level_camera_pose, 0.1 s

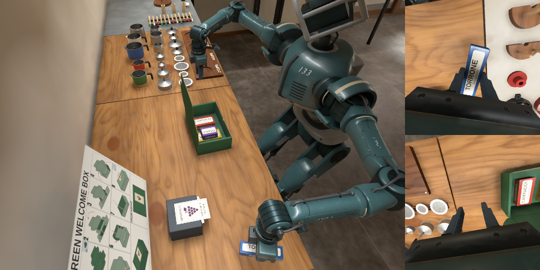R -34 741 1109, -1 100 1, 29 1 -96, 40. L 147 771 273, -1 100 0, -15 0 -99, 35. Base. Camera 1685, -2 73 68, 100 2 0
R492685527499600501529501404040 L537693318499600500485500401035 B500500500

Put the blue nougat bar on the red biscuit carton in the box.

L537693318500600500485500401032 B501497515
